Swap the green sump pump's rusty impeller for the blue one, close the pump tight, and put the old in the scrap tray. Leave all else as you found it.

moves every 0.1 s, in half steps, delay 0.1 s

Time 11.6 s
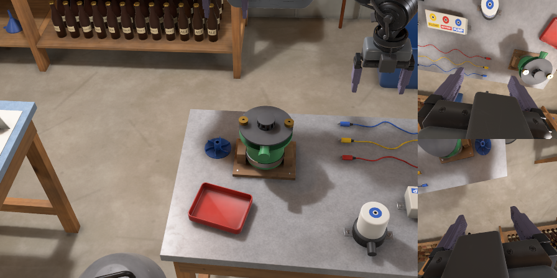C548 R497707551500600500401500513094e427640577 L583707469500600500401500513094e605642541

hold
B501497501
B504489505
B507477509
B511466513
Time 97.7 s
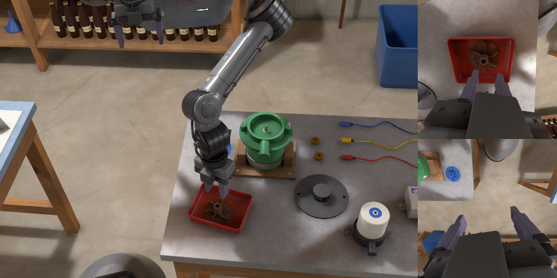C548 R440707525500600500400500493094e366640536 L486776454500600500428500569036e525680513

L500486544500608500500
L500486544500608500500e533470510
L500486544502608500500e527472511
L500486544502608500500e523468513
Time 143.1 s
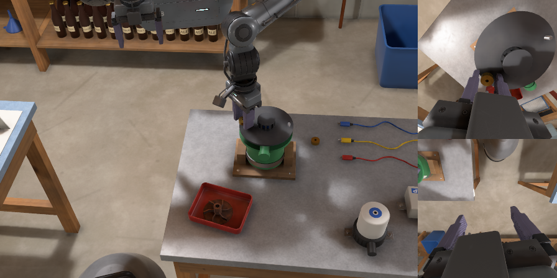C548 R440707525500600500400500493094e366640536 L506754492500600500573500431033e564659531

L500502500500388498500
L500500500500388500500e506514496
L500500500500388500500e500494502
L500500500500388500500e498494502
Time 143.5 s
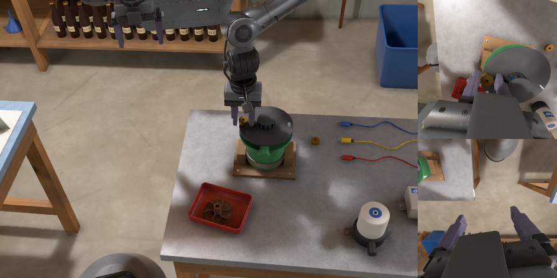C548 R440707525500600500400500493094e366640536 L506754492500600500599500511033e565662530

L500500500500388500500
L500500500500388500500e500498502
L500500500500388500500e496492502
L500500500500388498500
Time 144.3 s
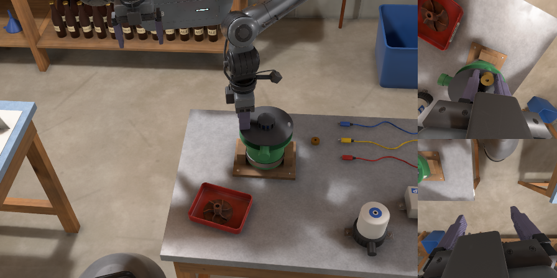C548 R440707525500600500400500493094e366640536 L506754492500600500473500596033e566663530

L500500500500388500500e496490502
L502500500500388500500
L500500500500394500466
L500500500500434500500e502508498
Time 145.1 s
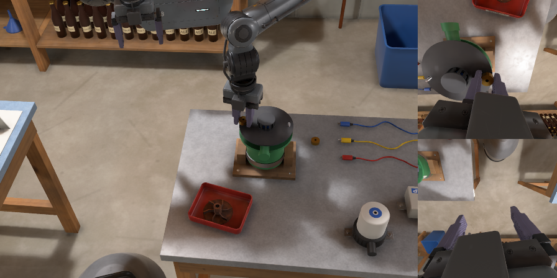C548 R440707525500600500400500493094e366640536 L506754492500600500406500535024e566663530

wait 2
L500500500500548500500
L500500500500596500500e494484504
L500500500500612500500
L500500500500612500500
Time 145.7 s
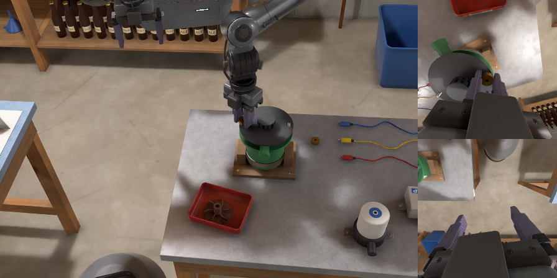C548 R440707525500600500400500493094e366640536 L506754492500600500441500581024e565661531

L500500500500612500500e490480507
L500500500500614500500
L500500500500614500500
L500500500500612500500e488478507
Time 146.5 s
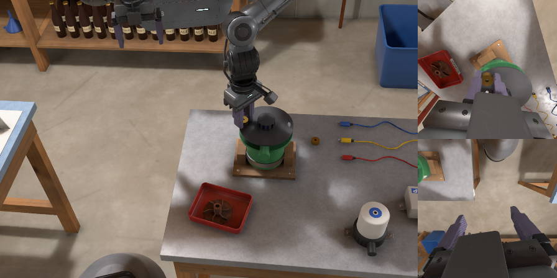C548 R440707525500600500400500493094e366640536 L506754492500600500589500545024e560652534

L500500500500614500500e498500500
L500500500500614500500
L500500500500612500500e500502498
L500500500500612500500
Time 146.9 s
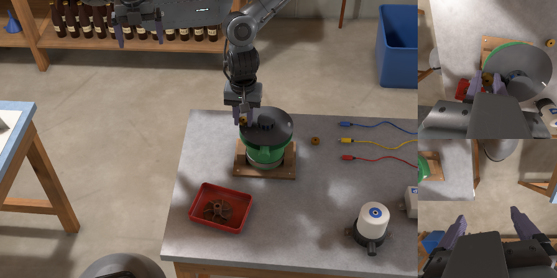C548 R440707525500600500400500493094e366640536 L506754492500600500592500461024e560652534

L500500500500612500500e502502500
L500500500500612500500
L500500500500614500500e498496502
L500500500500614500500e504506498
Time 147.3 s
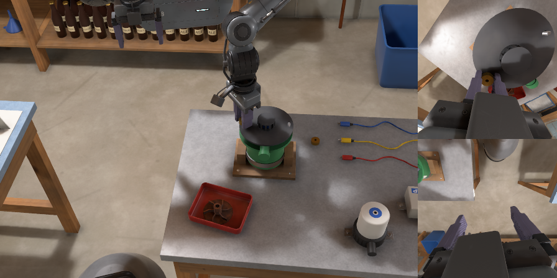C548 R440707525500600500400500493094e366640536 L506754492500600500530500404024e560652534

L500500500500612500500
L500500500500612500500e500498500
L500500500500614500500e502500500
L500500500500606500500
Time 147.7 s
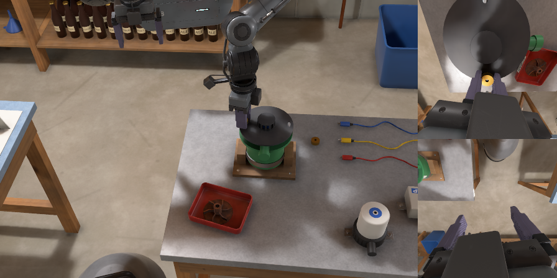C548 R440707525500600500400500493094e366640536 L506754492500600500448500415024e560652534

L500500500500568500500
L500500502500526500500
hold
hold
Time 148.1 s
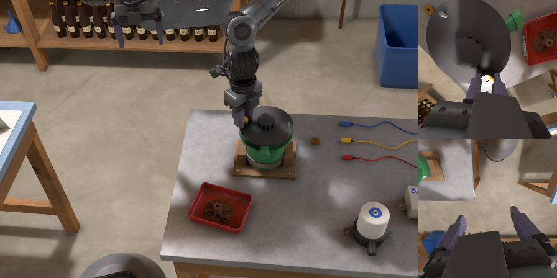C548 R440707525500600500400500493094e366640536 L506754492500600500425500434024e559651534

L500500500500502500515
hold
hold
hold
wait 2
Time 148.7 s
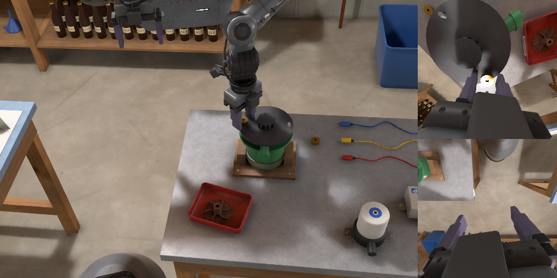C548 R440707525500600500400500493094e366640536 L506754492500600500424500435039e559651534

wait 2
L500480500
L504462502500498500500
L522458505500492500500
L545462511502482500500
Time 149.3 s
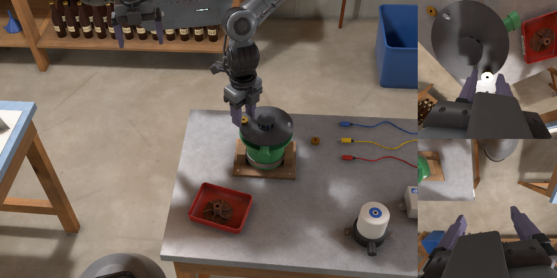C548 R440707525500600500400500493094e366640536 L507749492500600499425500434039e562648538

L579474518500458500500
L608488524500434500500e591528553
L620498529500414500500e597544559
L622504529500398500500e588544563
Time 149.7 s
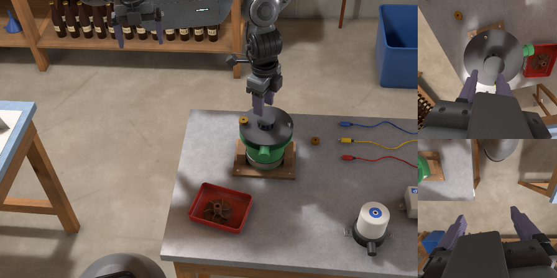C548 R440707525500600500400500493094e366640536 L527744497500600500457500410039e580653549

L620518527502390500500e578546564
L614538526502388500500e565552556
L593566523500388498500e552560541
L571590516500390498500e539562522
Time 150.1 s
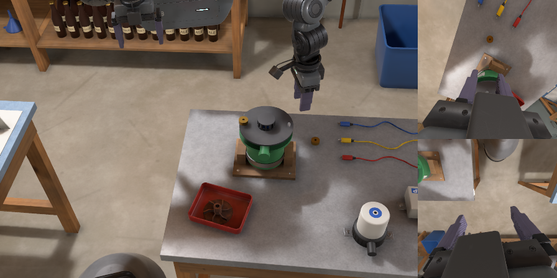C548 R440707525500600500400500493094e366640536 L552750502499600500539500408039e595665562

L543600510500400498500e524554503
L520594505500414498500e513554487
L506576502500438500500e509552485
L500552500498462500500
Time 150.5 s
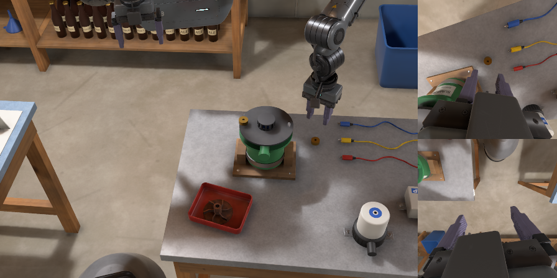C548 R440707525500600500400500493094e366640536 L561771504500600501590500456039e599677561

L500526498498482500500
L500508500
hold
hold
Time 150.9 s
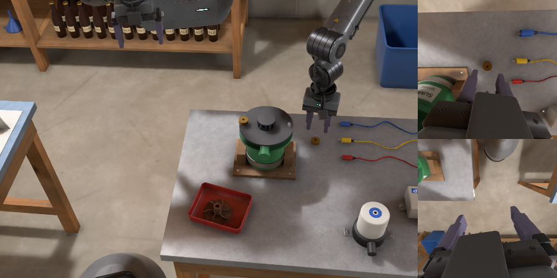C548 R440707525500600500400500493094e366640536 L561776504500600500595500468039e600679560

hold
L500518500e500514494
L498538500e501528490
L498546500e501530490
L500546500e502530492
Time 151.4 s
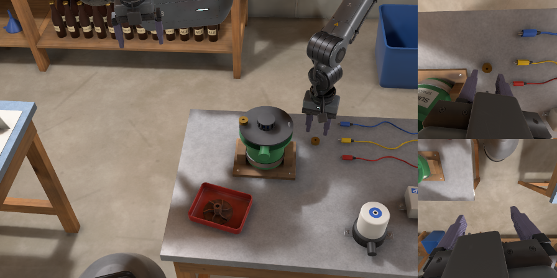C548 R440707525500600500400500493094e366640536 L560782504500600500595500467039e600684558

L500542500e502528494
L500536500e497524490
L500526500e498518492
L502518500500500500460e502516500
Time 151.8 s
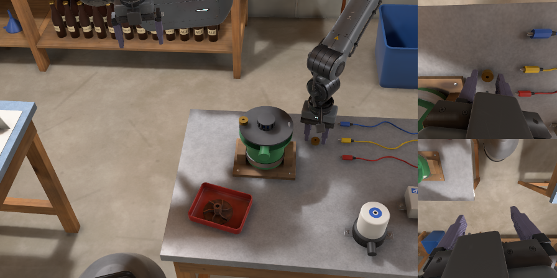C548 R440707525500600500400500493094e366640536 L560790504500600500594500467039e600689557

L500510502
hold
L500500500
hold
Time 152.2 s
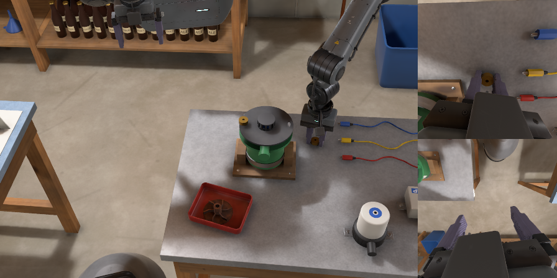C548 R440707525500600500400500493094e366640536 L560792504500600500594500467025e600690557

hold
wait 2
L500482500
L500462500500498500500
L500448498500486500500
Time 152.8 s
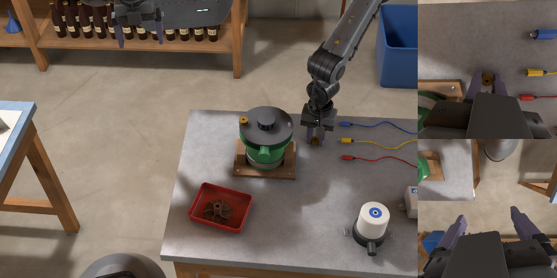C548 R440707525500600500400500493094e366640536 L560790504500600500595500467024e600689558

L500442498500466500500
L500440500500434500500
L500442500502406500500e503482510
L496444498502394500500e496472502
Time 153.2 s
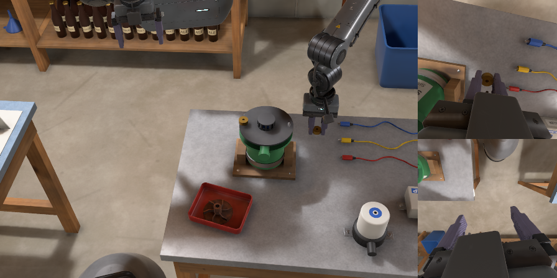C548 R440707525500600500400500493094e366640536 L560777504500600500600500505024e601686561

L494444494500390498500e494464500
L492444494500388498500e490462497
L490446493500388500500e490464497
L485448489500388502500e484458493
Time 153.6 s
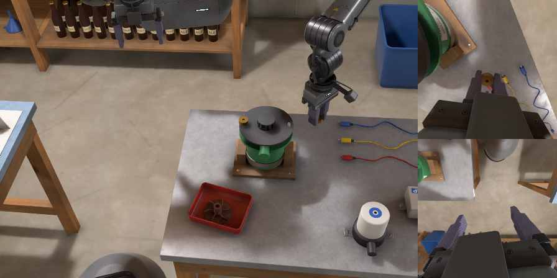C548 R440707525500600500400500493094e366640536 L559764503500600500562500578024e600678561

L479450485500388502500e479456487
L475452481502388500500e475454481
L471458478502388500500e473458478
L464466474500388500500e468460474
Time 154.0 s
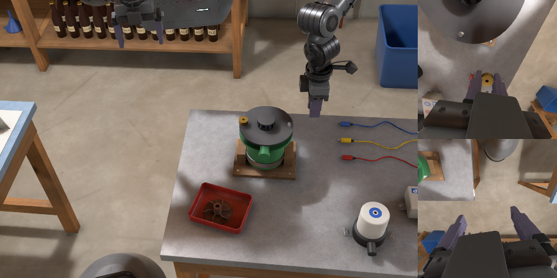C548 R440707525500600500400500493094e366640536 L554753500500600500481500598024e594668557

L460472472500388500500e468470470
L458476470500388500500e466474468
L456480470500390500500e464472468
L456484468500400500500e464480466
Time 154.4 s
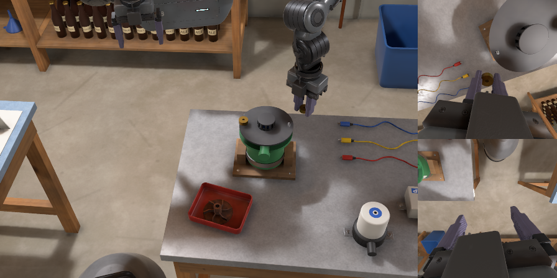C548 R440707525500600500400500493094e366640536 L545747494500600500413500550024e586661550

L458494470500416500500e470496466
L471514480500448500500e482508473
L485526489498478500500e493512482
L494520496
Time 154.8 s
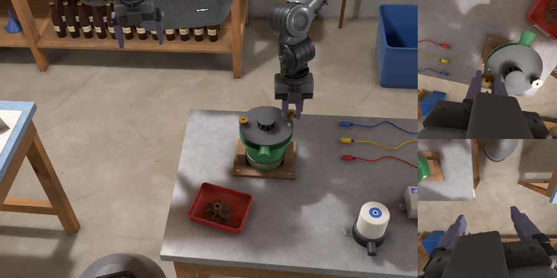C548 R440707525500600500400500493094e366640536 L537748488500600500400500500024e581662544

hold
hold
L502500500
L502502500
L502506500
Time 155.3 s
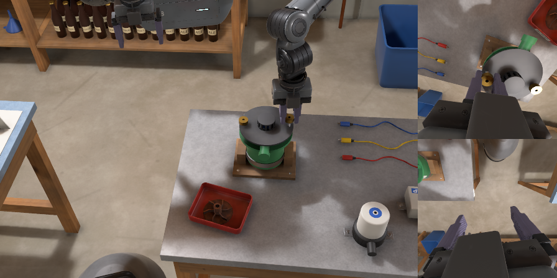C548 R440707525500600500400500493094e366640536 L537750488500600500400500499024e582662544

L500510500
L500512502
L500512502500498500500
hold
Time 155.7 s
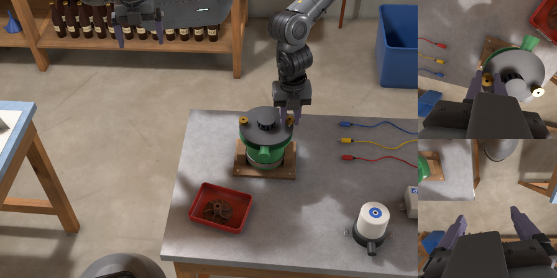C548 R440707525500600500400500493094e366640536 L537752488500600500400500499024e582663543

hold
hold
L500504498
L500508498500508500500
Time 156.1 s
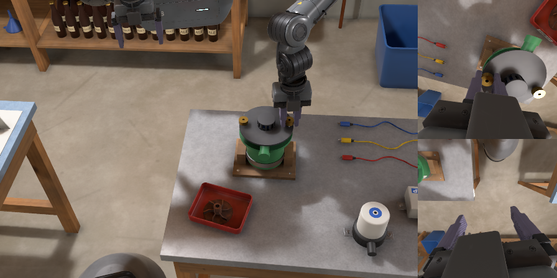C548 R440707525500600500400500493094e366640536 L537753488500600500400500498024e582664543

L500506500500548500500
L500504500500592500500e494488502
L500504500500610500500
L500504500500614500500e492484502
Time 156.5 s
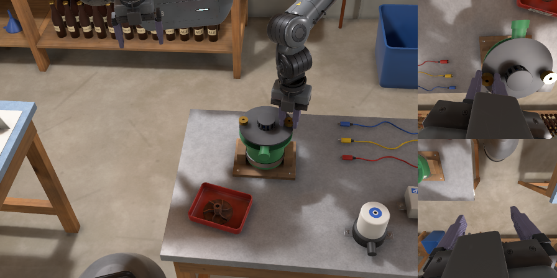C548 R440707525500600500400500493094e366640536 L537753488500600500415500553024e581662543

L500504500500614500500
L500504502500614500500
L500504502500614500500e500502500
L500504502500614500500
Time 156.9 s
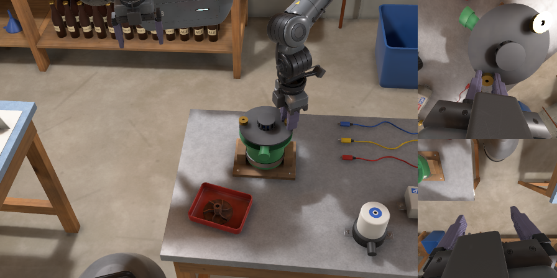C548 R440707524500600500400500493094e366640536 L537753488500600500486500599024e580660544

L500504500500614500500
L502504500500614500500e500504498
L502504500500614500500
L502504500500614500500
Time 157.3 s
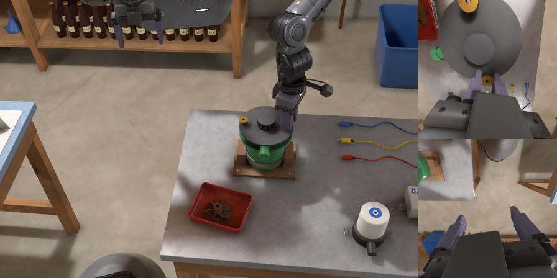C548 R440707525500600500400500493094e366640536 L537753488500600500566500575024e580659544

L502504500500614500500e502504498
L502504500500614498500
L502504500500616500500e500502498
L502504500500616500500e502506498
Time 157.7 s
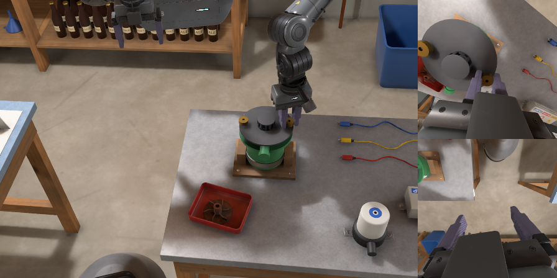C548 R440707525500600500400500493094e366640536 L537753488500600500600500497024e580659544

L502504500500614500500
L502504500500614500500
L502504500500614500500e502504498
L502504500500614500500
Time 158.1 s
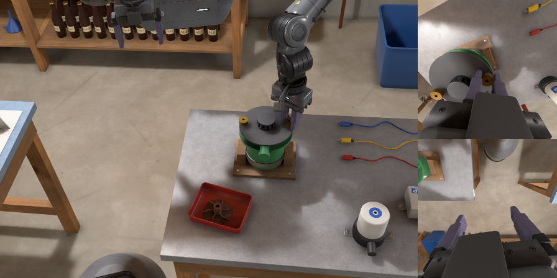C548 R440707525500600500400500493094e366640536 L537753488500600500562500422024e580659544

L500504500500614500500e500502500
L500504498500614500500e502506498
L500504498500614500500
L500504500500606500510
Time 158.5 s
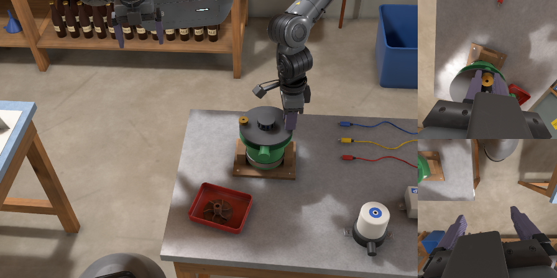C548 R440707525500600500400500493094e366640536 L537753488500600500481500402024e580659544

L500504500500566500509
L500504500500522500500
L500504500500504500500
L500500500500494500500
